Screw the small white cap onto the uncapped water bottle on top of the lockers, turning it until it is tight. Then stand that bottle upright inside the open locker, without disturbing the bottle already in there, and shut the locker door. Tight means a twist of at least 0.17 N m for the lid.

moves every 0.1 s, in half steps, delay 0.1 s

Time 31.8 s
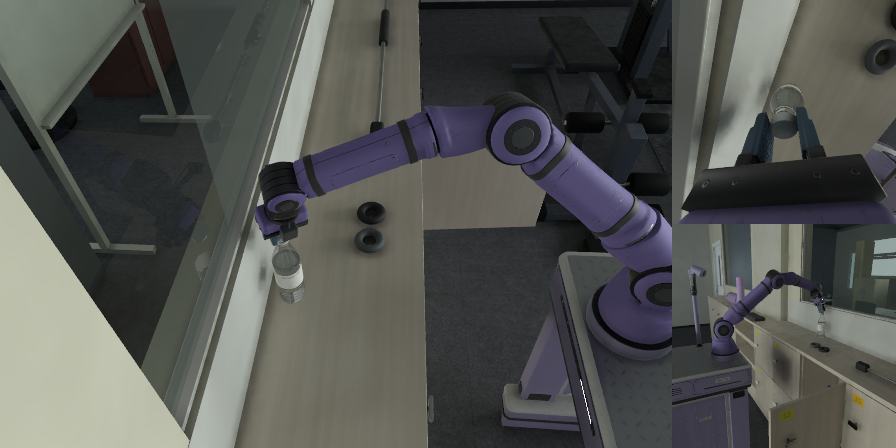C547 R456707436485596525590502544031e566642436

R502504499473500484500
R502504499477500487500
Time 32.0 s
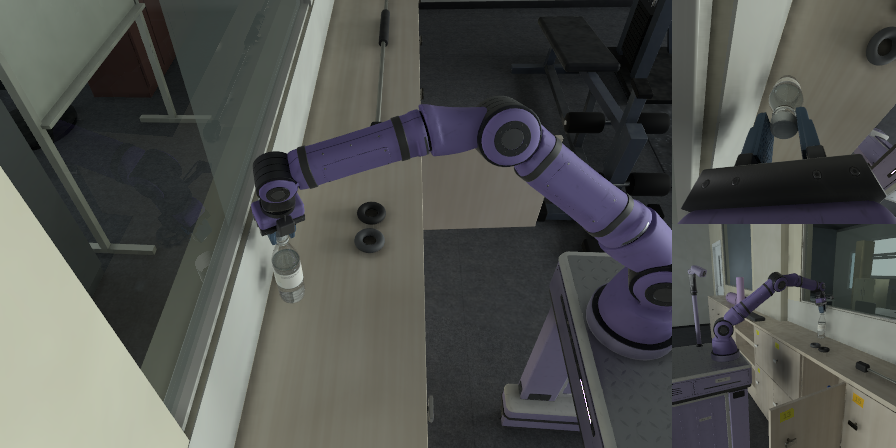C547 R456707437492599514590501544031e564646440

R504506495482500490500
R506504494488500493500
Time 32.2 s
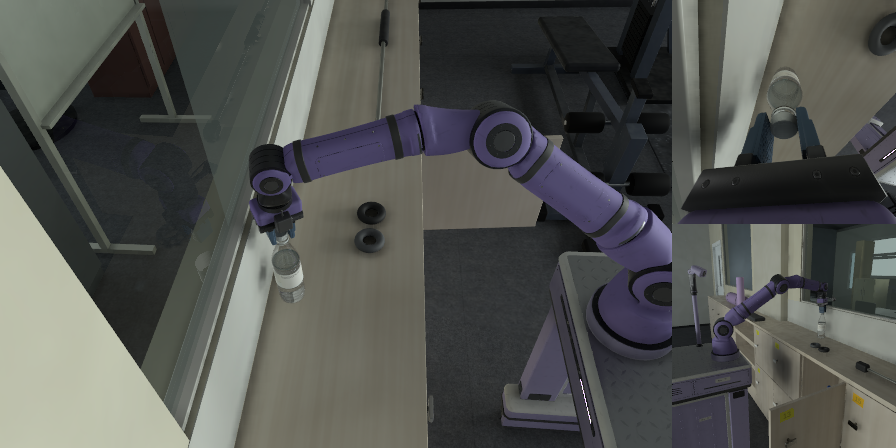C547 R456708437498600503590500544031e561650443

R505502497
hold
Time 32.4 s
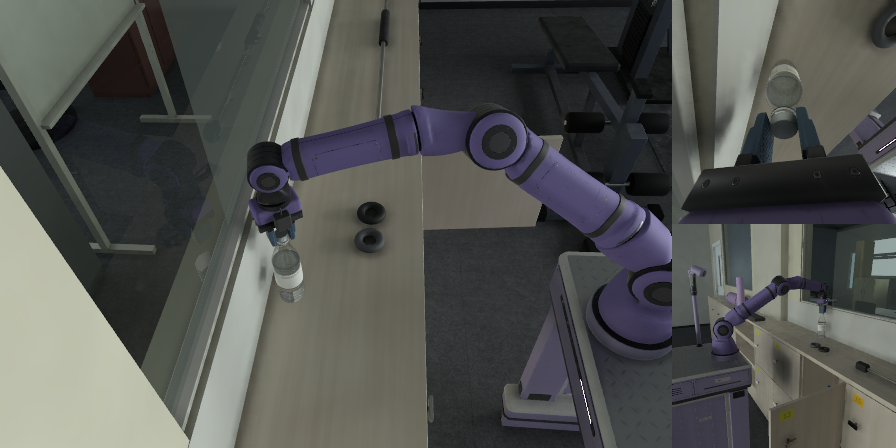C547 R456708436500600500590500544031e561651443

hold
hold
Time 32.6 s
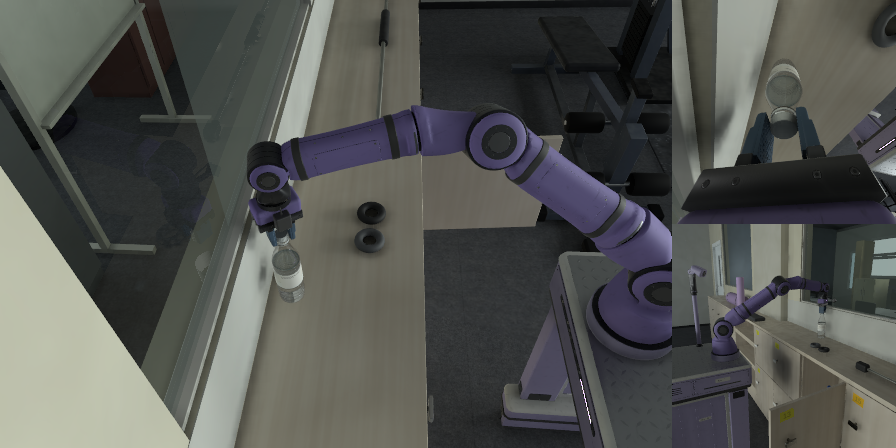C547 R456708436499600500590500544031e561651443

R503506498499516498500
R503510498499536498500
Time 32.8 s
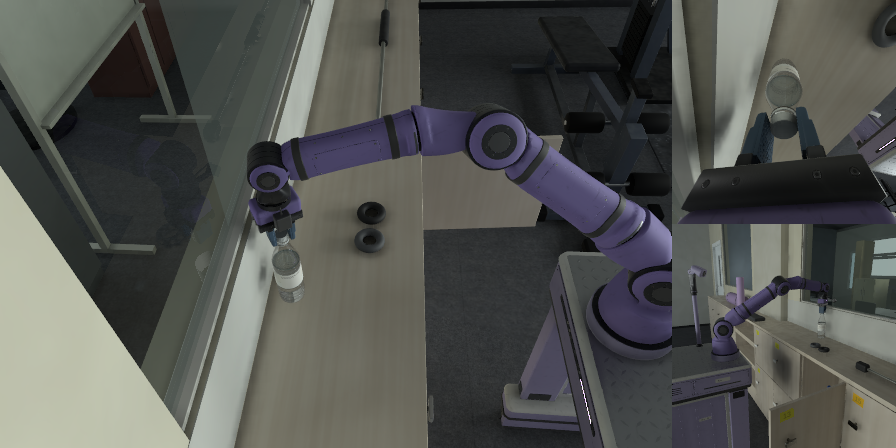C547 R456708436499600500590500543031e561651443

R502510496500562500500
R504510495500586500500
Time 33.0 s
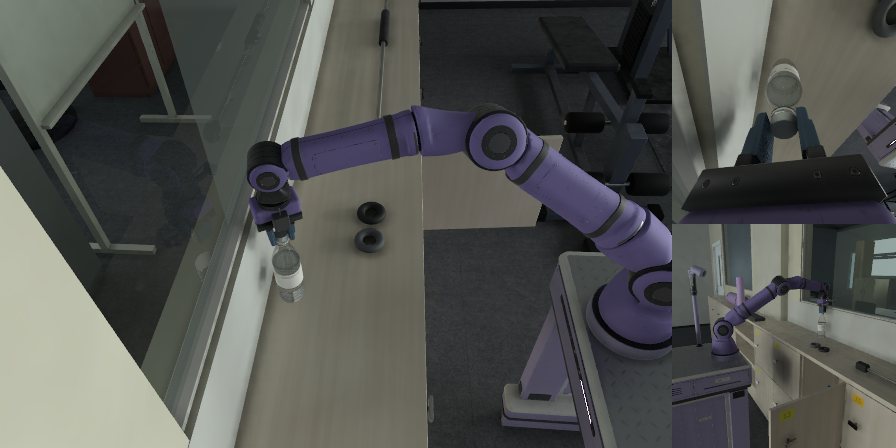C547 R456708436500600500596500526031e560650441

R504510495498598501500
R503510498498600501500
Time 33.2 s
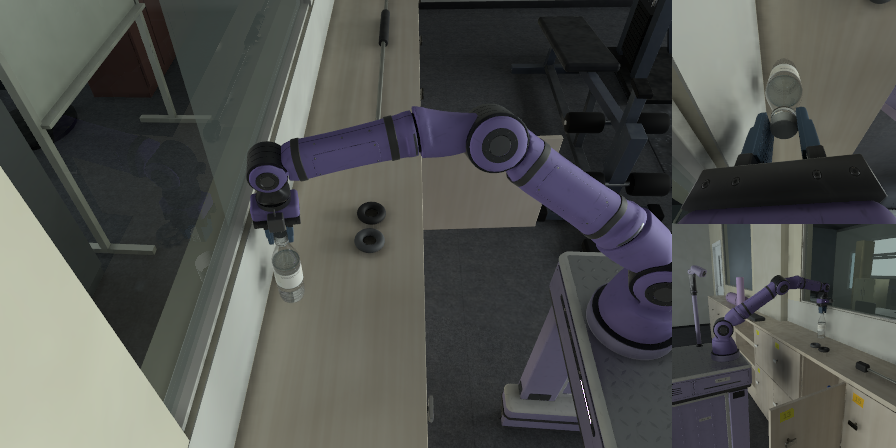C547 R456709436500600501600500492031e561649439

R502510499498600501500
R502510499498598501500
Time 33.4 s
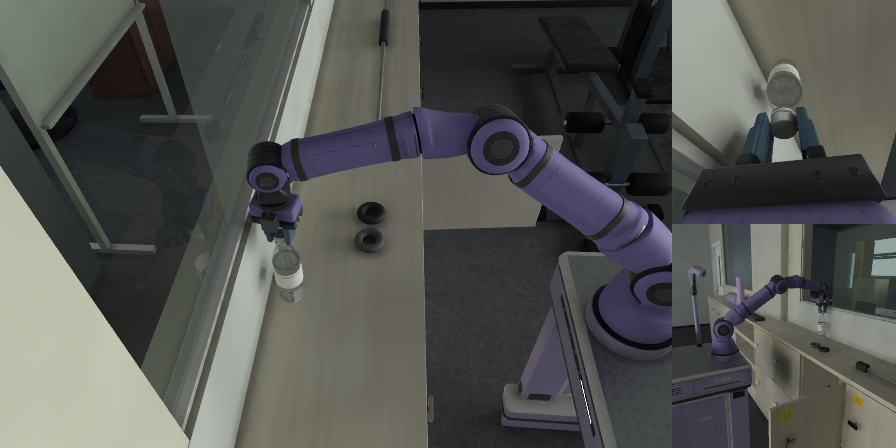C547 R456709436500600500590500456031e561649437

R502510496498600501500
R502510496501600502500
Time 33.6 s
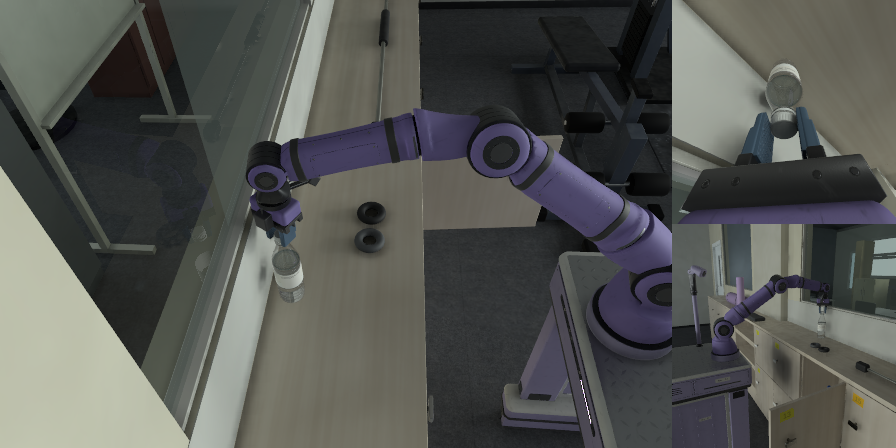C547 R456709436500600500567500426031e560648435

R502510499501598502500e498498487
R502510499499600503500
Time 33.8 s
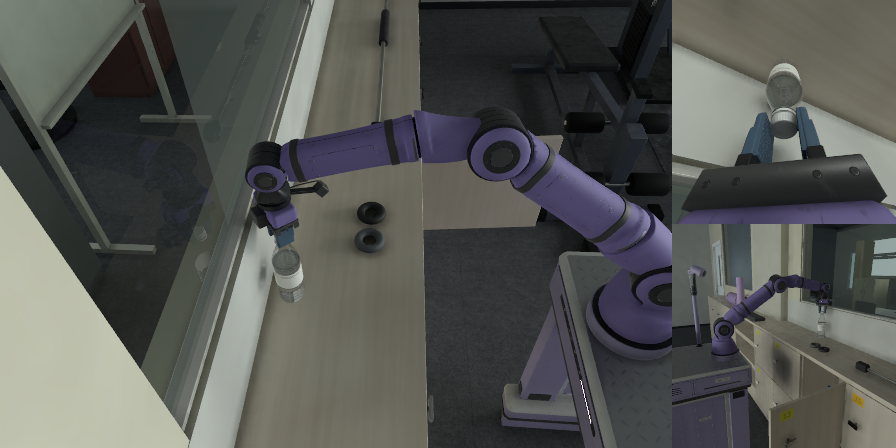C547 R456709436500600500536500407031e560648433

R503510501499602503500
R503510498501598502500
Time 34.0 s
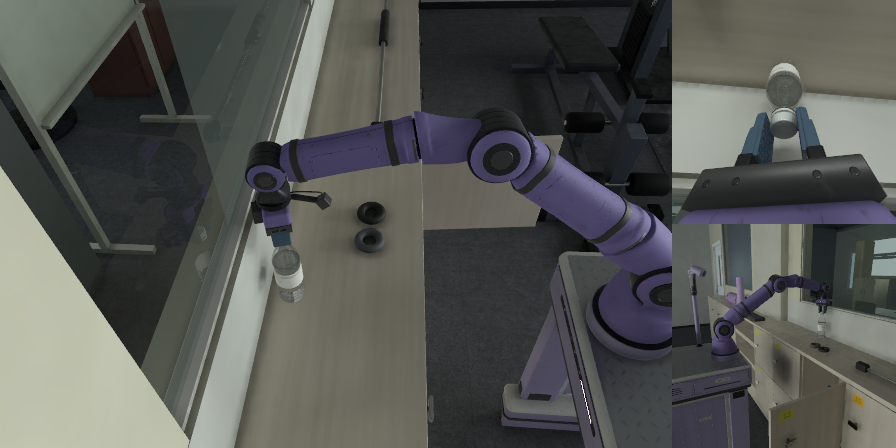C547 R456709436500600499508499400031e560648432

R502508499500600500500
R502508499500600500500
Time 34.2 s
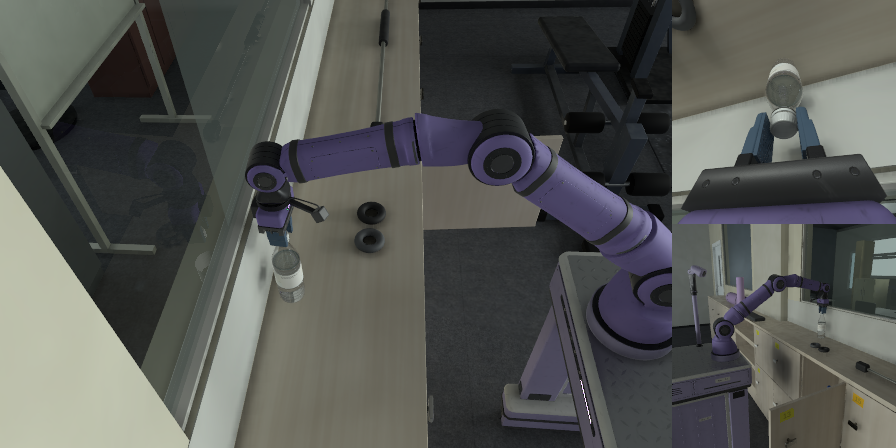C547 R456709436500600500463500407031e560647429

R503508501501598502500
R504508499501600502500
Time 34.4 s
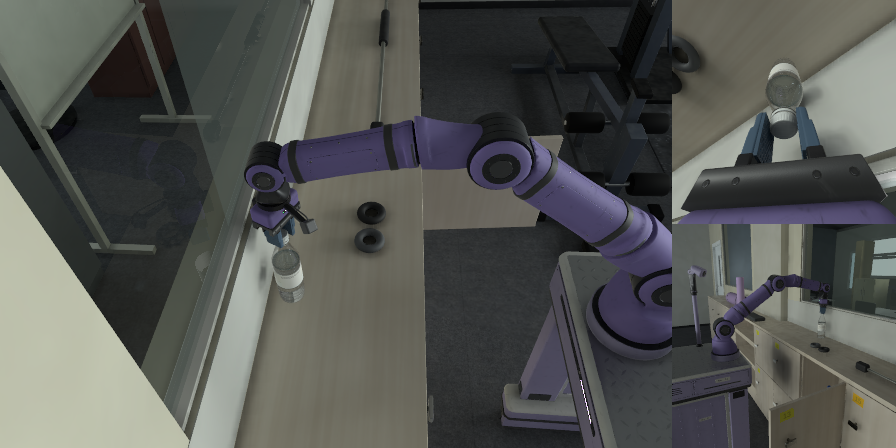C547 R456709436500600499432500427031e560647426

R503508501501600502500
R502508499501600502500
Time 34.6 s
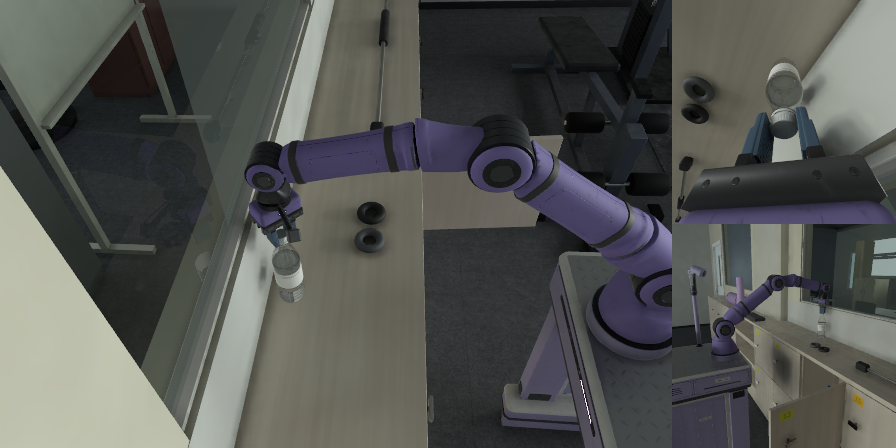C547 R456709436500600499410500457031e560647424

R503508501500602500500
R503506501500594500500
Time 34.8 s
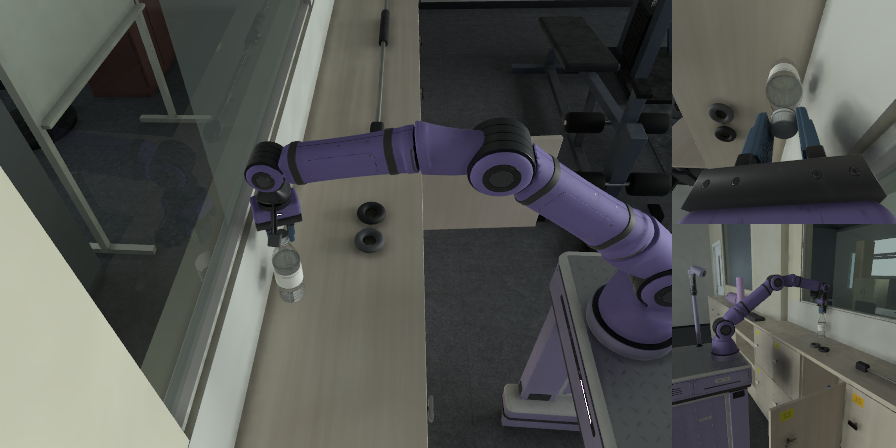C547 R456709436500600499400500493031e559647422

R504502499501558502500
R504496499503522501510
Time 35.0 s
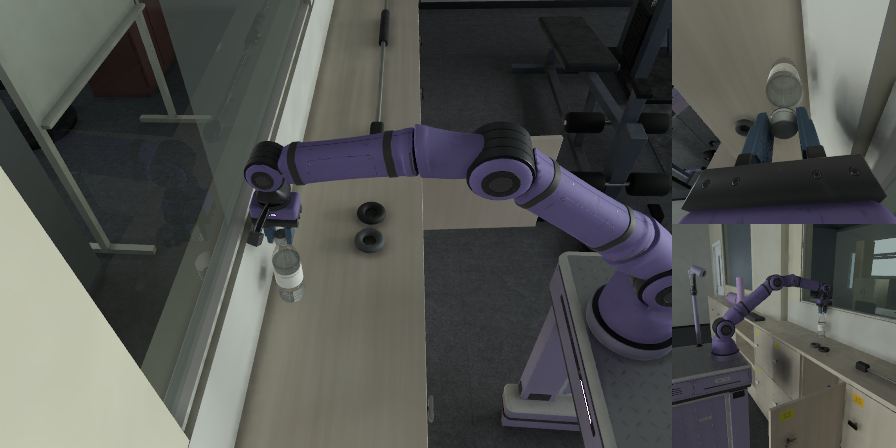C547 R456709436500600499403500524031e559647420

hold
hold
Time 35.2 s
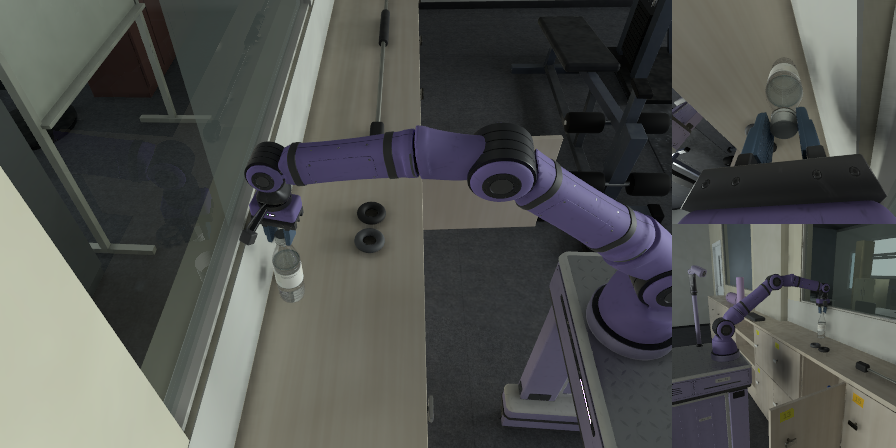C547 R456709436500600500404500528041e559647420

R502496499
hold
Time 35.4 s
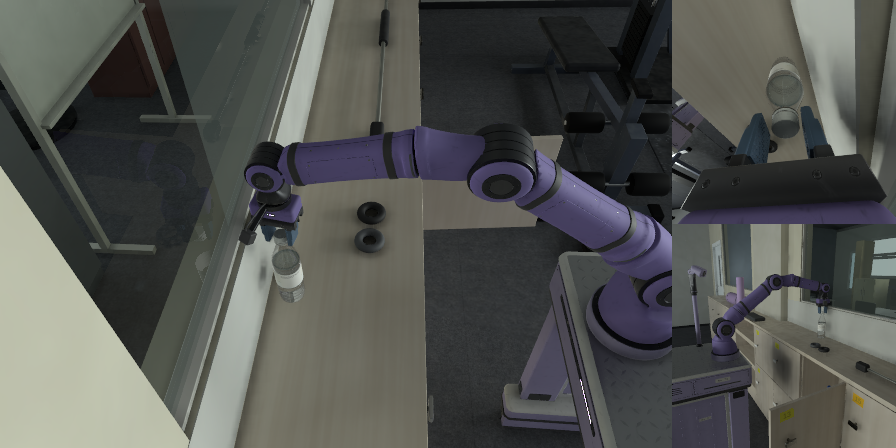C547 R456709436500600500404500528041e559647419

hold
hold
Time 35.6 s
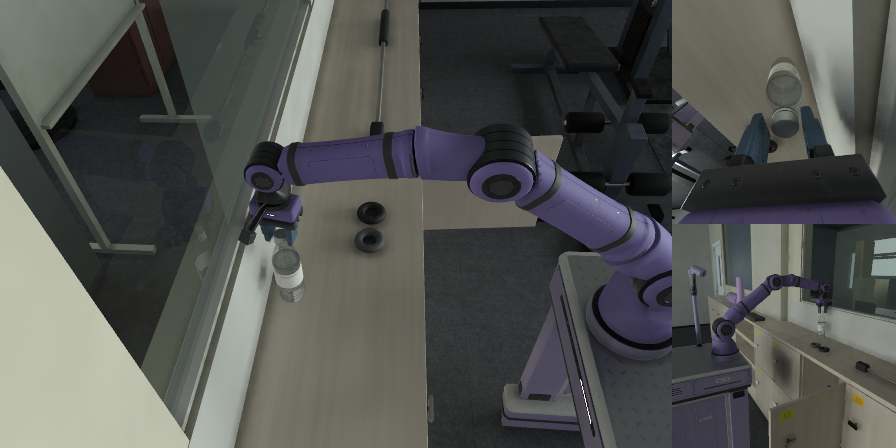C547 R456709436500600500404500528041e559647419

R502480499
R502464499500492500478
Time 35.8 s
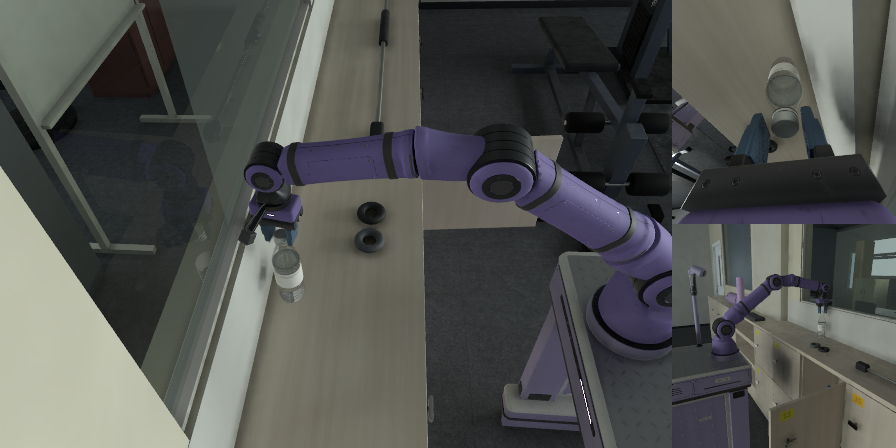C547 R456709436500600500404500528041e559647419

R504472499500460500500
R504490499500426500500
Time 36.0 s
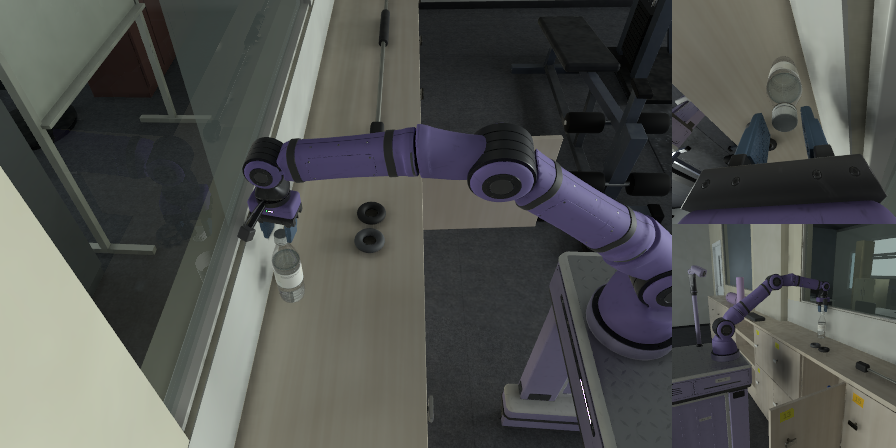C547 R456705436500600500403500526035e560647420

R502498499499410498500
R502498499500406500500
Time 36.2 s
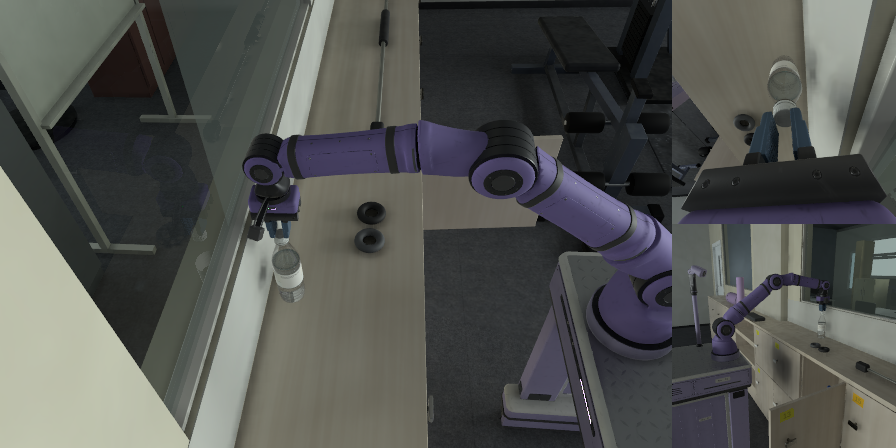C547 R456704436500600500400500490019e560646422

R502498499500406500500
R502496499502408499500
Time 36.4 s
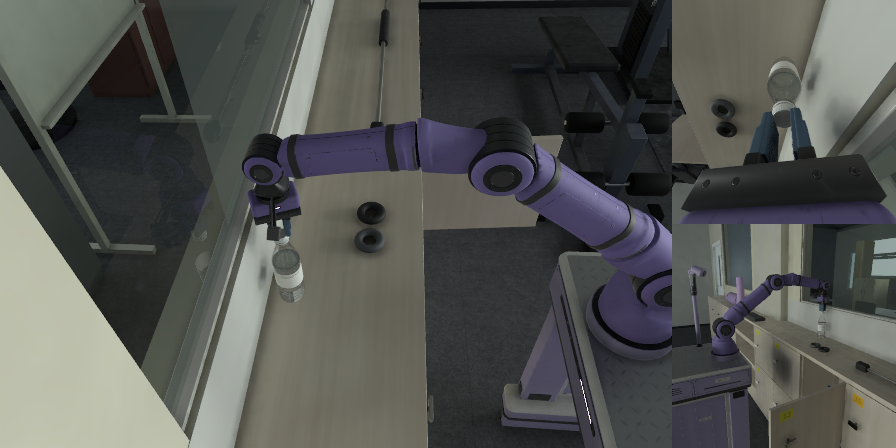C547 R456705436500600500410500456019e560646424

R502498499502406499500
R504500499500412500500
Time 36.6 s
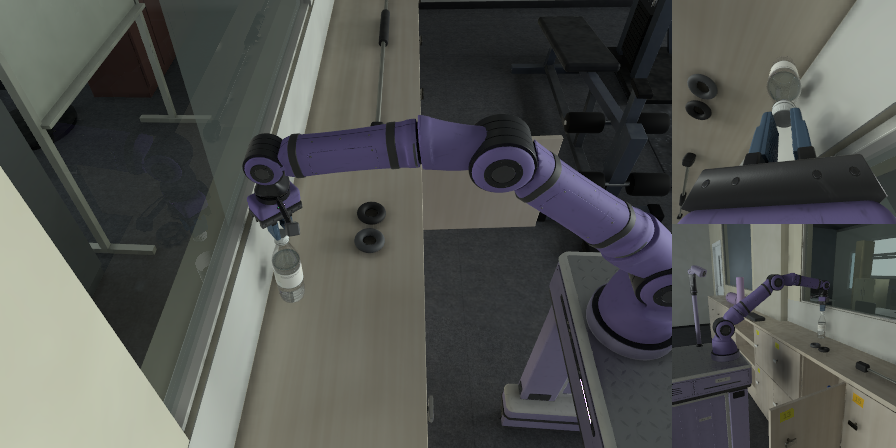C547 R456704436500600500425500434019e560646425

R504508499500444500500
R502520499
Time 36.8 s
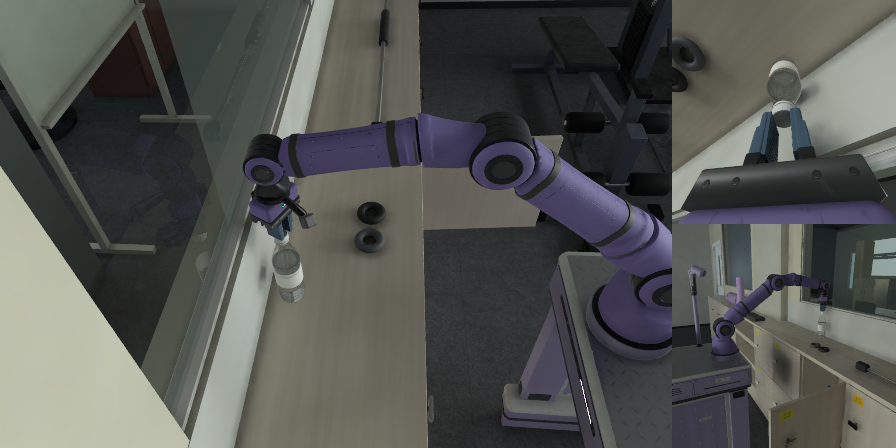C547 R456705436500600500456500410019e561646428

R501528497500504500500
R502536499499518498500
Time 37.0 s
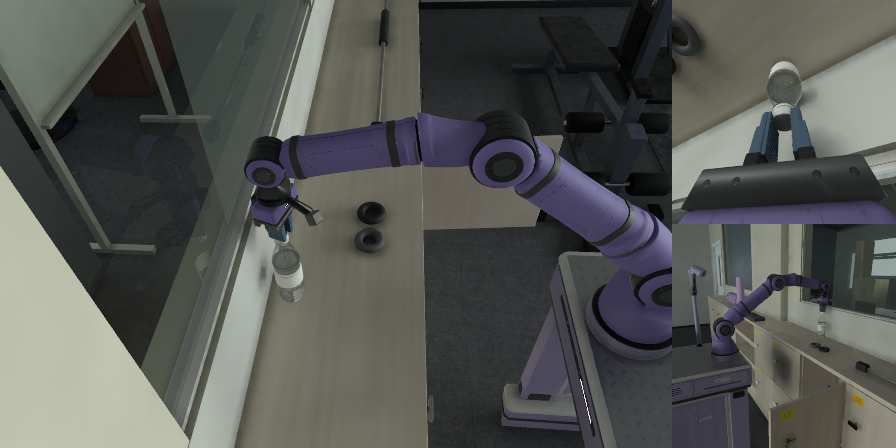C547 R456706436499600500458500409019e561646428

R502538499499546498500
R502538499499576498500
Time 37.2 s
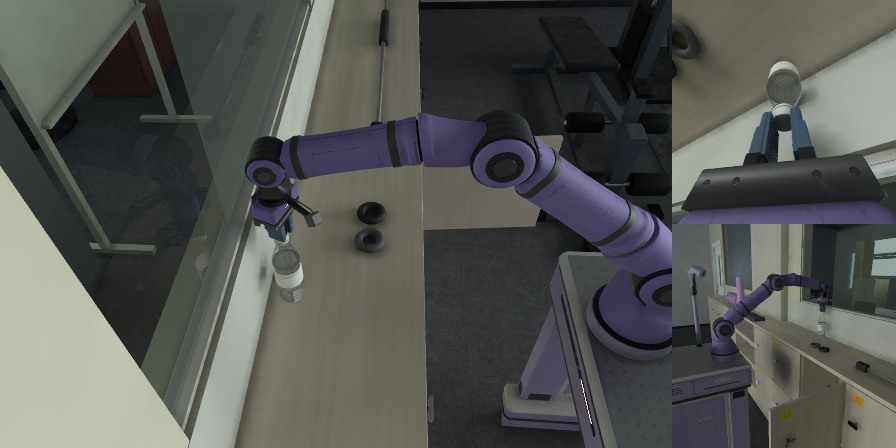C547 R456706436499600500454499411019e561646427

R502538499499590498500e492508488
R502538499499592498500
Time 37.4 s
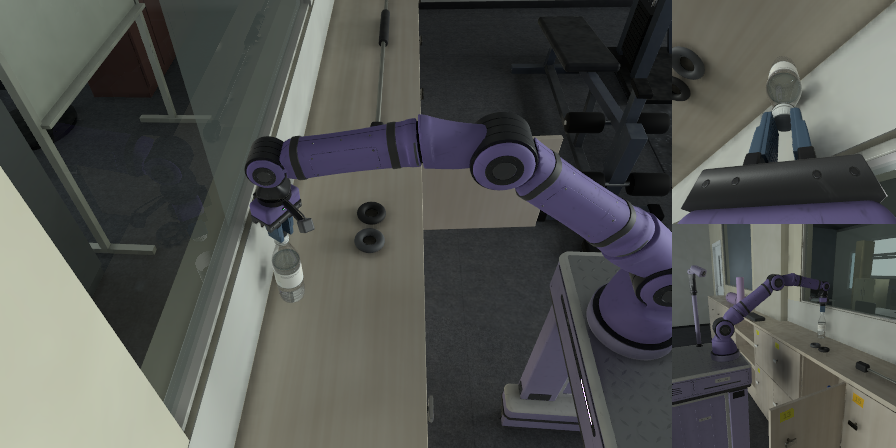C547 R456706436499600500426499433019e560646425

R503538501499594498500
R503538501500592500500
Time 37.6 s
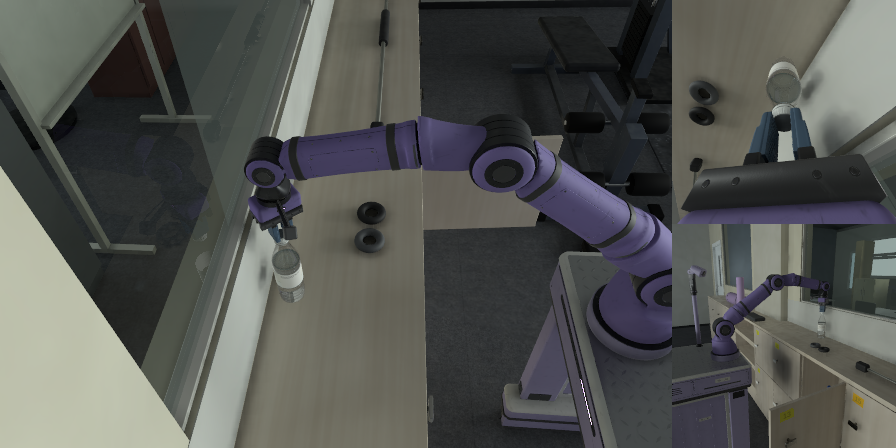C547 R456706436499600500408499461019e560646424

R503536498500580500500
R502536499499568498500
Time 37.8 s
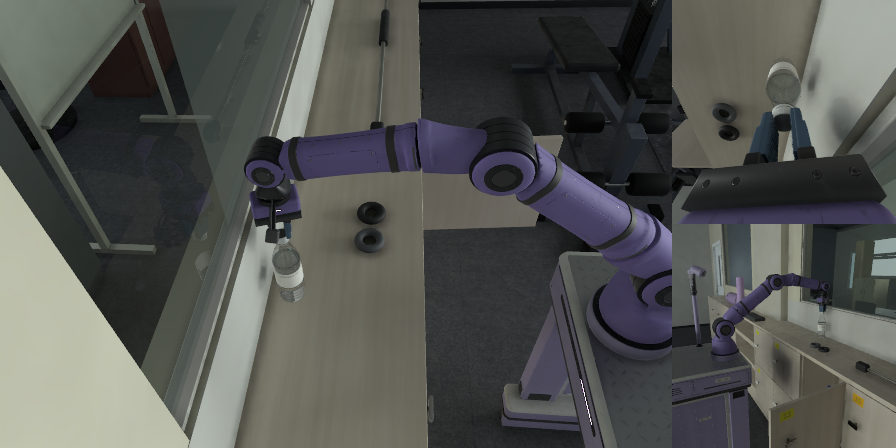C547 R456706436499600500400499492019e560646421

R502536499499554498500
R500536500499538498500
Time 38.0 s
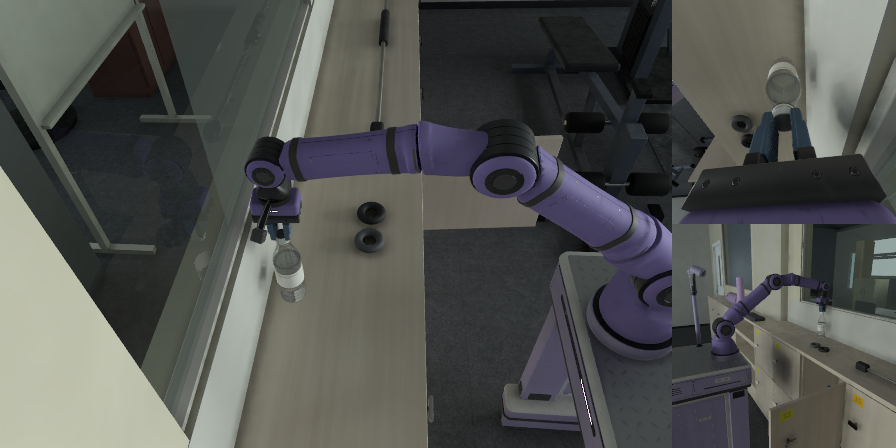C547 R456706436499600500401499515019e560646420

R500536500499522498500
hold
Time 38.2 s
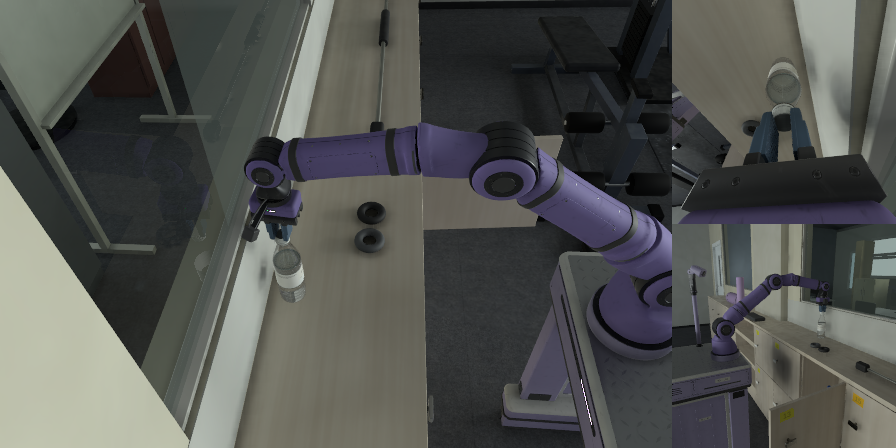C547 R456706436499600499403499525019e559647420

hold
R503516501502504499500
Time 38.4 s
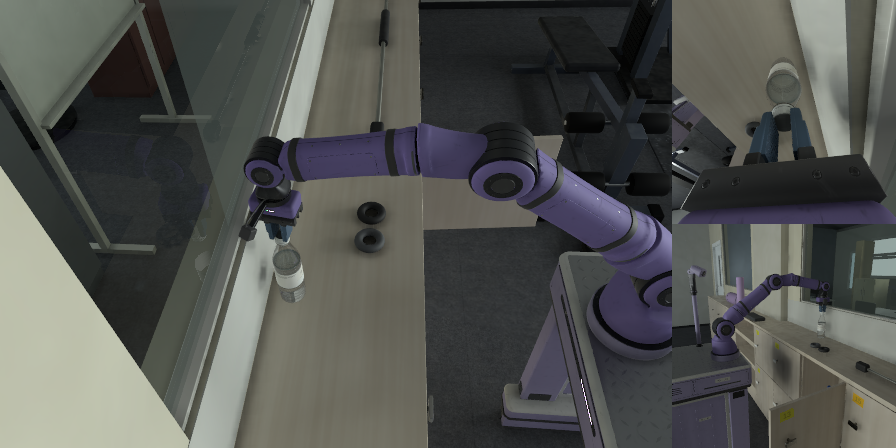C547 R456706436499600499404499526019e559647420

R503498501502504499536
R503494501
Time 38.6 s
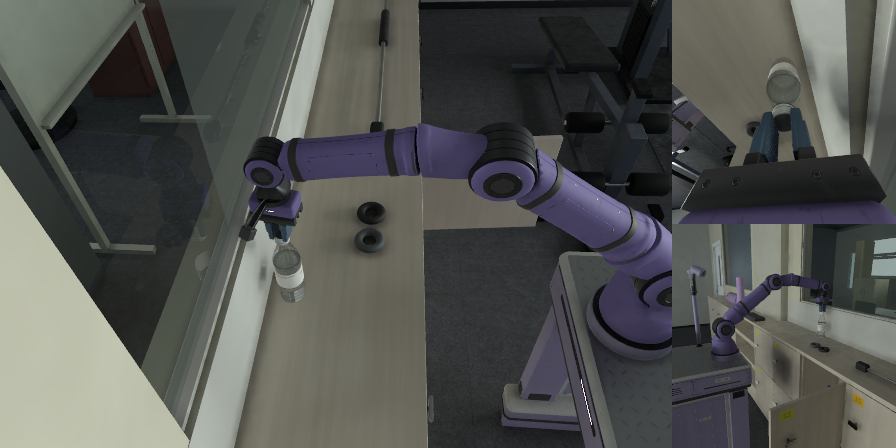C547 R456706436500600500404500527019e559647420

hold
hold
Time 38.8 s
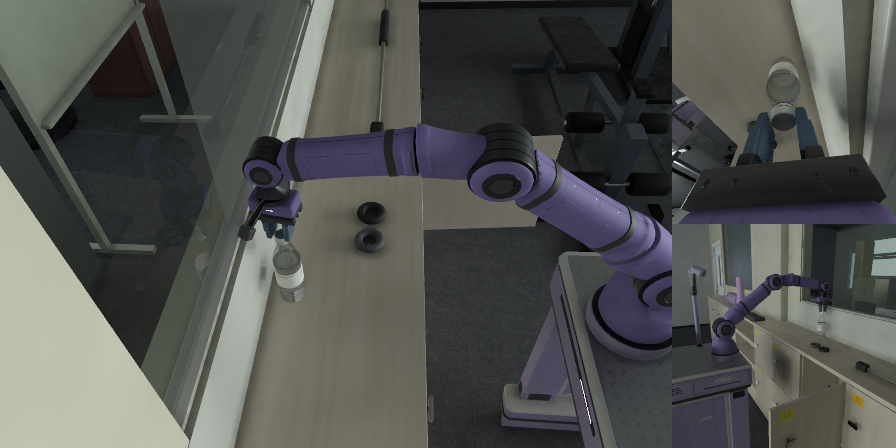C547 R456706436500600500404500527050e560647420

hold
R501498497496504505500
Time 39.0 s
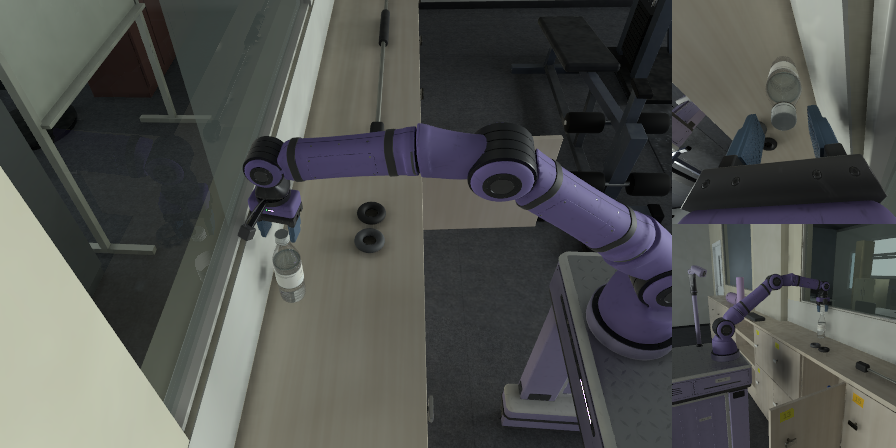C547 R456706436500600500404500528055e560646420

R501500497490510511500
R502500499487514516500
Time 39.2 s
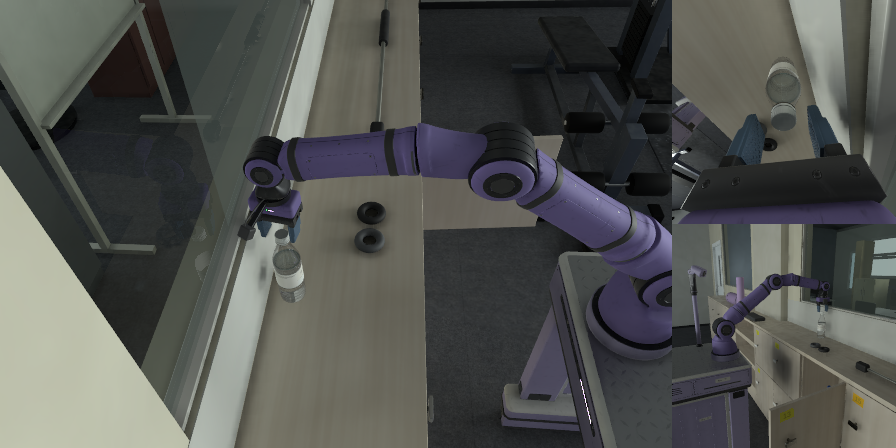C547 R456706436497600498405498530055e561645420

R502500499483516518500
R501502497480516520500
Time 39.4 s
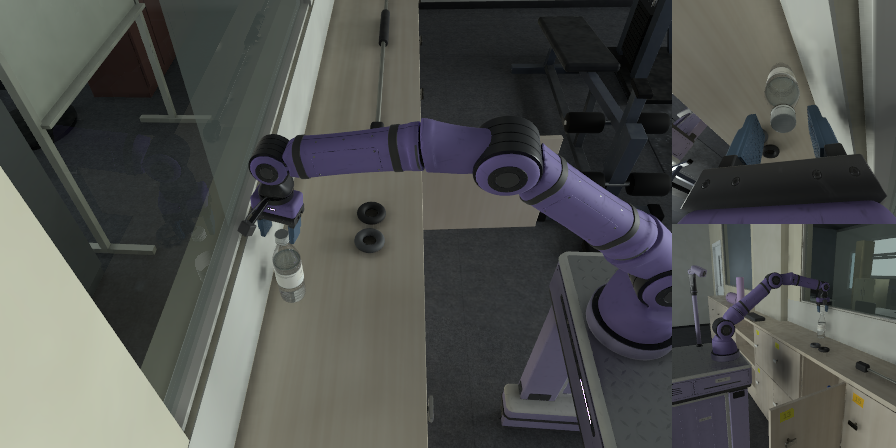C547 R456707436493600494406495534055e562643421

R499502496478516521500
R501502497478518521500
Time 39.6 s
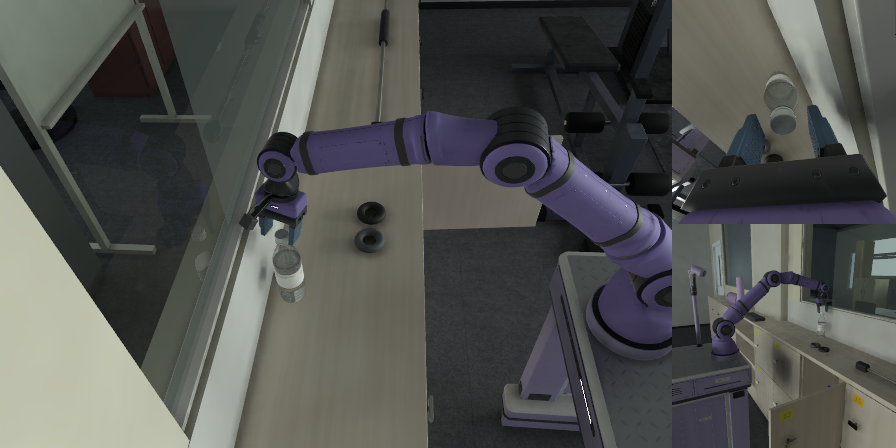C547 R456707435483597486410490542055e567639424

R501502497477518520500
R499500498476516518500
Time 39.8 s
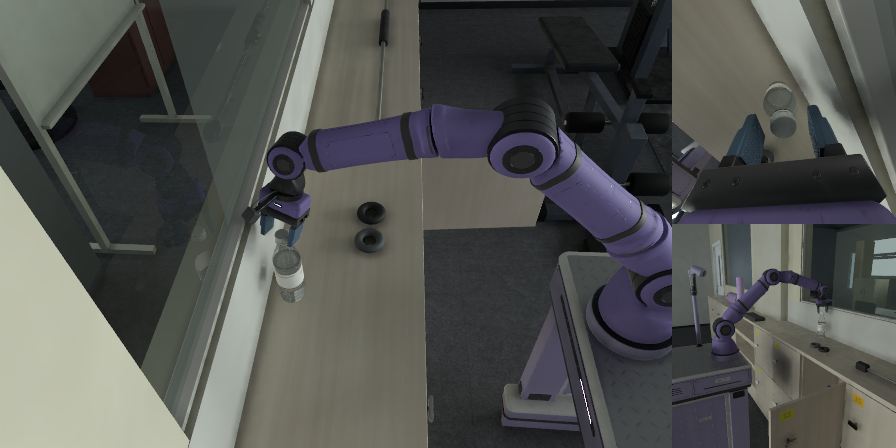C547 R455708435474594479414487549055e570636426

R498500497476516518500
R501500497476516518500
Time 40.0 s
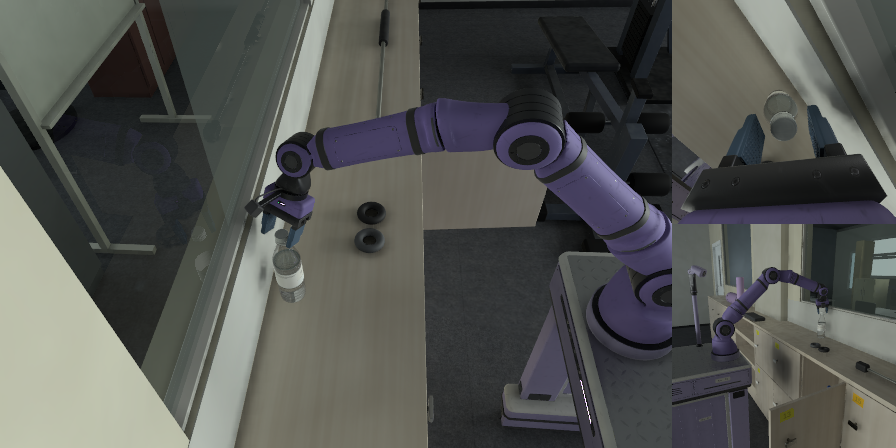C547 R455708435466590472418486556055e572634429

R502500496475516516500
R501502497473514518500
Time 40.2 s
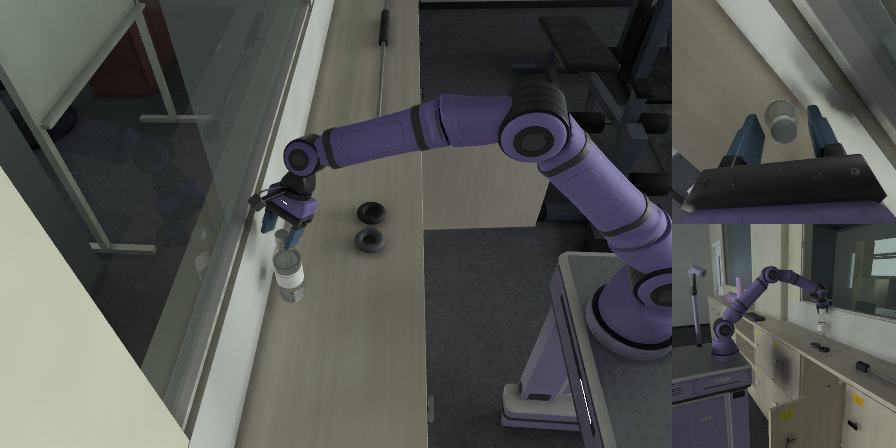C547 R455708435458585467423486562055e574633432

R499500496472512516500
R501500497472514516500
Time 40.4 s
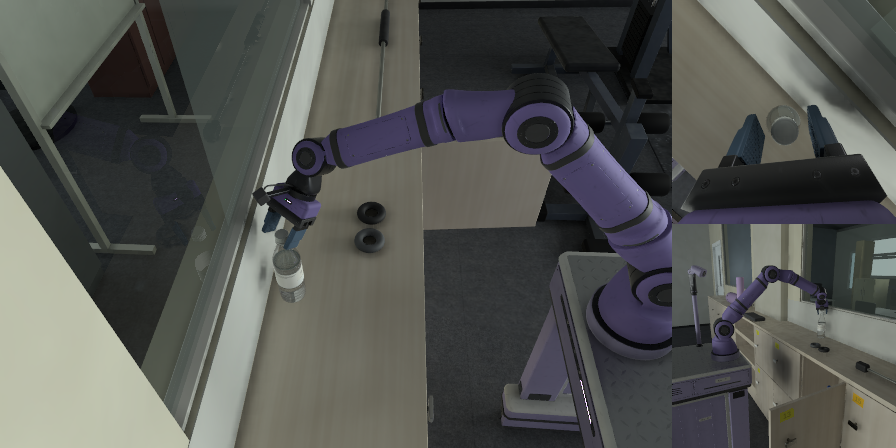C547 R454709434451578461427488567055e576632436

R501500497472512516500
R501498497474512515500
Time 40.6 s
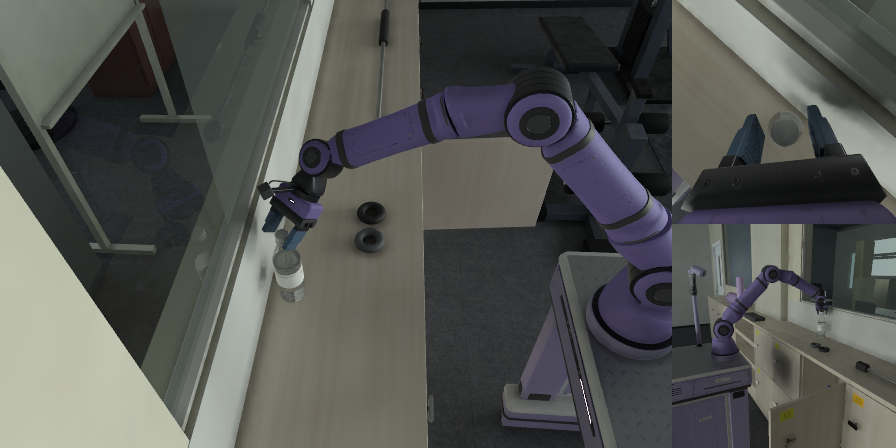C547 R454709434445571456431492572055e577632441

R502498499474510512500
R502498496479506509500
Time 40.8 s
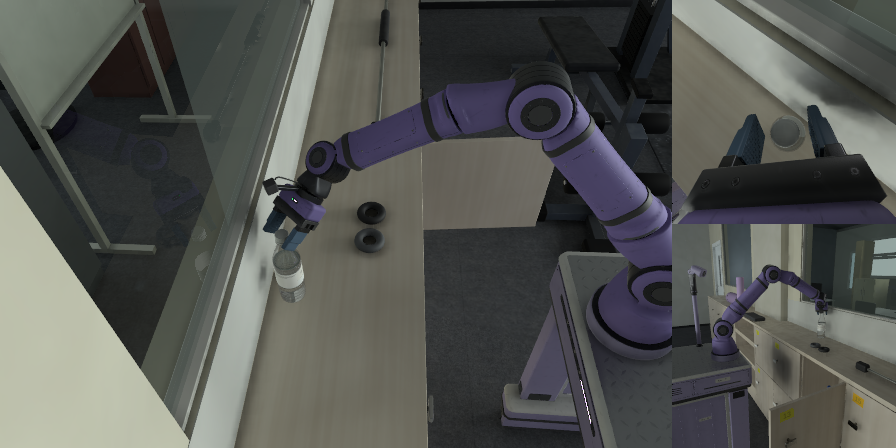C547 R454709434439563451435496576055e579632445

R502498499487504506500
R503498498493502504500e503504519
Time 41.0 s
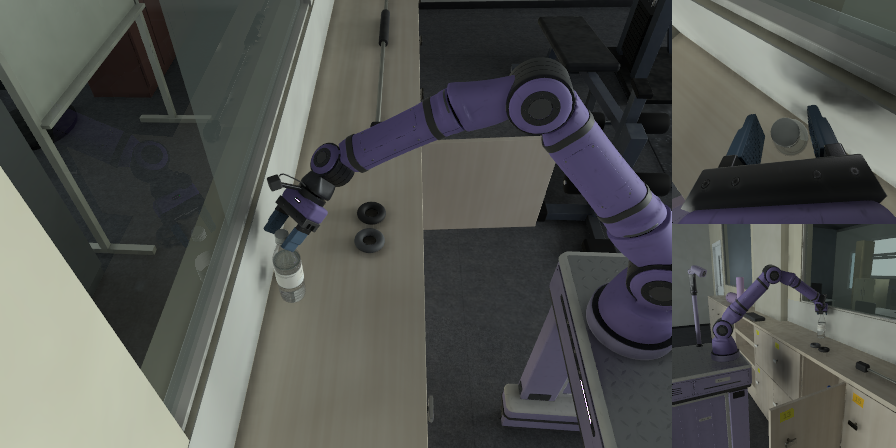C547 R454709434437558449436499577055e579633447

Re502504513
R502498499500500500500
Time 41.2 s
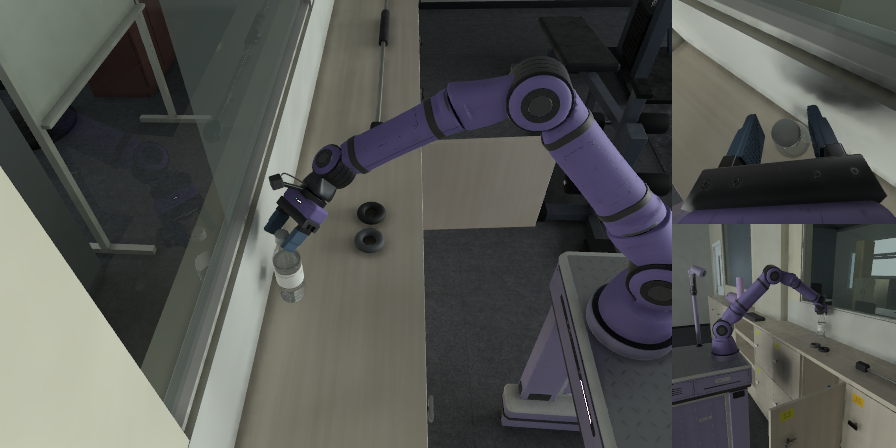C547 R454709434435556448437500578055e579633449

R502498499500500500460
R502498499500500500460
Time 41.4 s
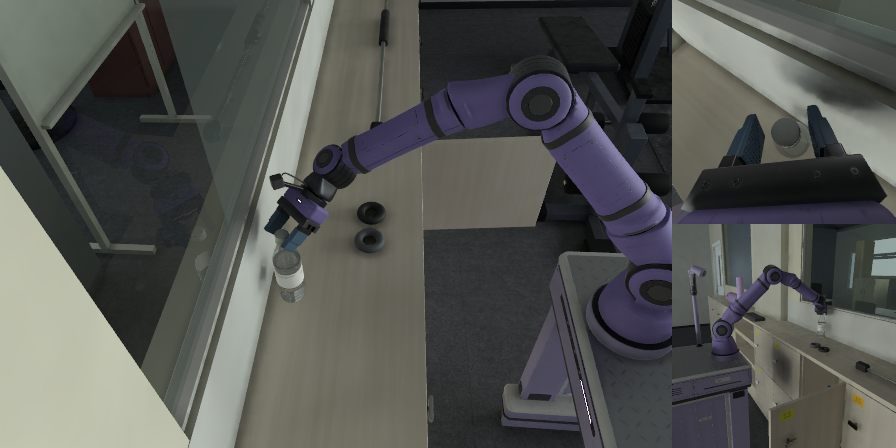C547 R454709434435556448437500578055e579633449

R502498499500500500460
R503498498500500500468
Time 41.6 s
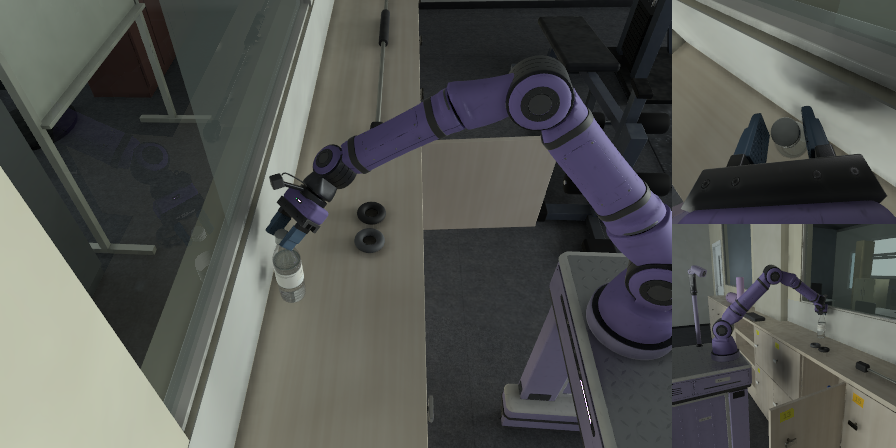C547 R454709434435556448437500578031e579633449

R503494498
R503476498
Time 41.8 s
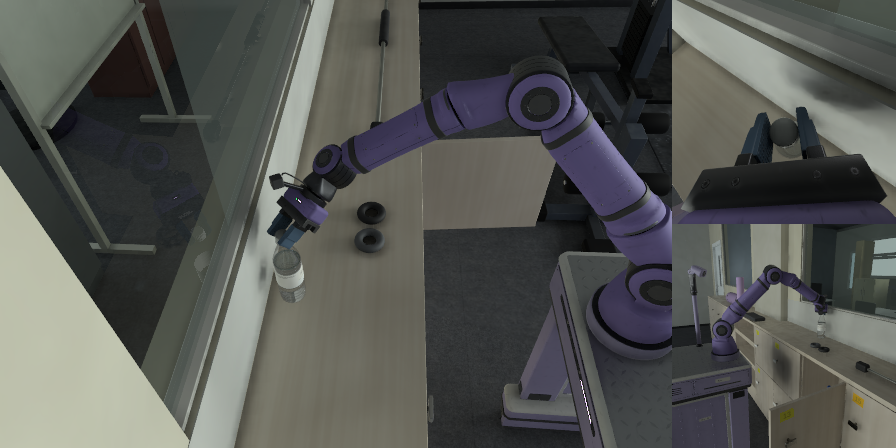C547 R454709434435556448437500578031e580633449

R503452498
R511434502
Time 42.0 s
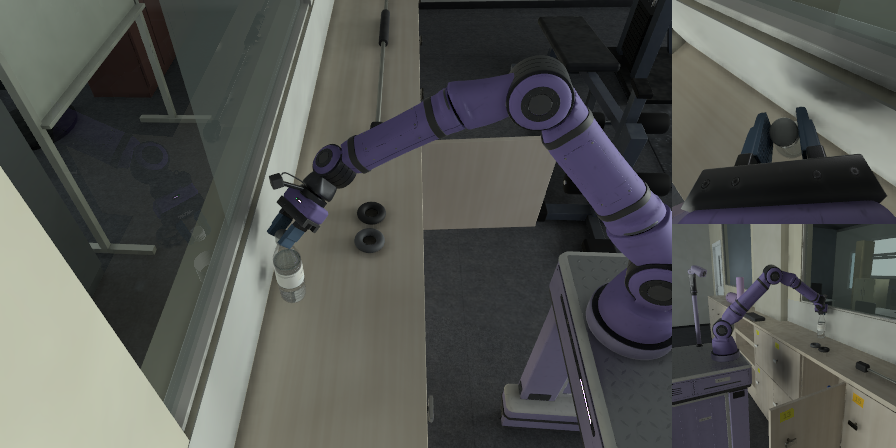C547 R454706434436556448437500578031e581631448

R524428511
R549444528
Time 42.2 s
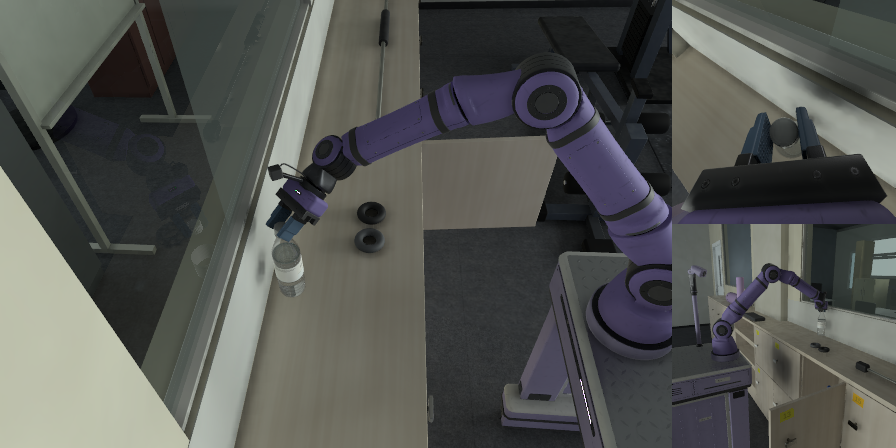C547 R455699435435556448437500578031e584628446

R569466539
R563478538
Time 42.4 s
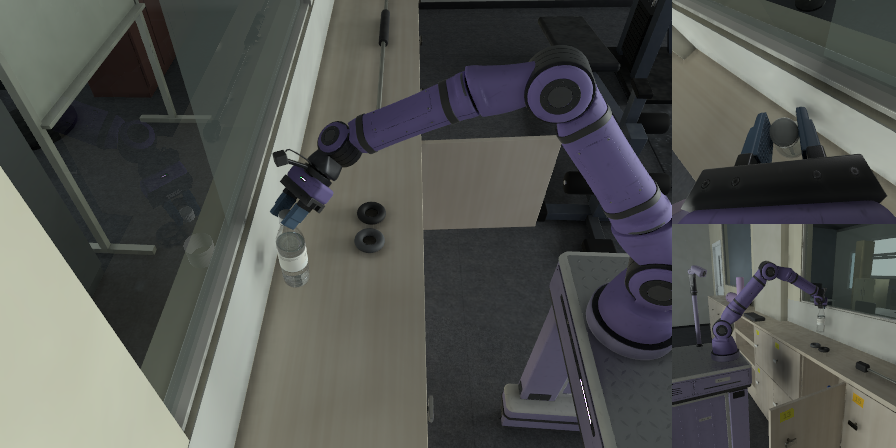C547 R461694438435556448437500578031e591624447

R544486524
R524492511
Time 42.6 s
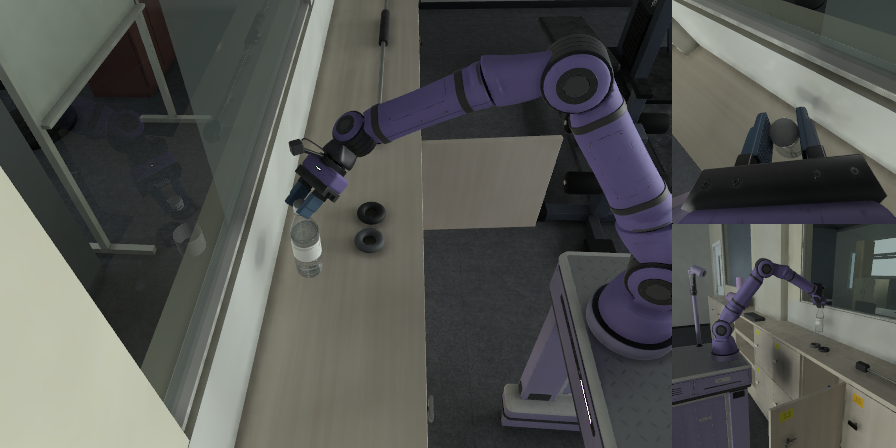C547 R467692442435556448437500578031e594622447

hold
hold
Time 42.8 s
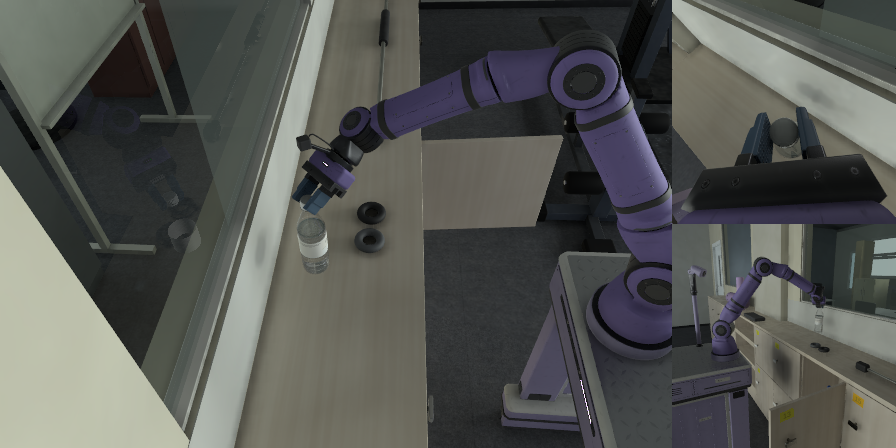C547 R469692443435556448437500578031e595621447

hold
hold
